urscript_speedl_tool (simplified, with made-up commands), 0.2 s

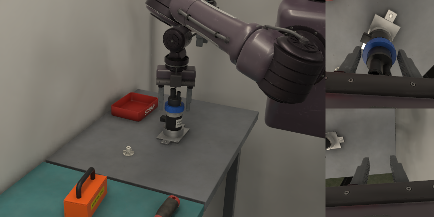R 140 431 1498, 0 100 0, 41 0 91, 38. L 51 572 1291, 0 100 0, 100 0 -4, 67. Base. Camera 668, 1 41 91, 100 -3 0

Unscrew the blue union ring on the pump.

right: speedl(in_tool([0.000, 0.000, 0.000, 0.00, 0.00, 0.00]), a=5)
right: rq_move(168)
left: speedl(in_tool([0.000, 0.003, 0.002, -0.02, 0.00, 2.03]), a=5)
left: rq_move(99)
set_base([0.000, 0.000, 0.00])
